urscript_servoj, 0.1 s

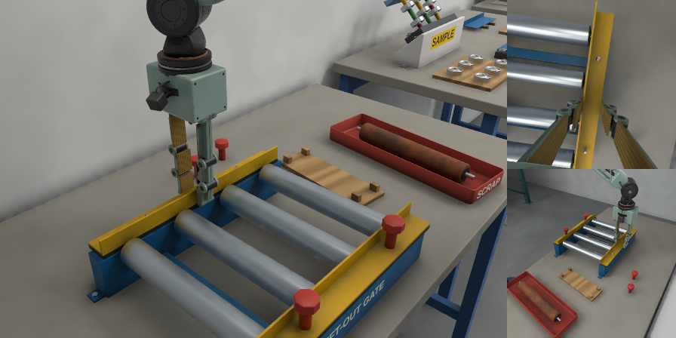R joints -32 56 72 0 52 -59, 845 512 109, 0 0 -100, 100 1 0, 43. Torso joints 151. Base. Camera 224 1004 611, 59 -62 -51, -73 -69 -1
servoj([-0.5600, 0.9829, 1.2536, 0.0031, 0.9069, -1.0217])
rq_move(192)
set_torso([0.151])
set_base([0.000, 0.000, 0.0000])

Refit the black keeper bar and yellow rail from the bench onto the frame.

servoj([-0.5602, 0.9813, 1.2563, 0.0018, 0.9061, -1.0206])
rq_move(166)
set_base([0.000, 0.000, 0.0001])
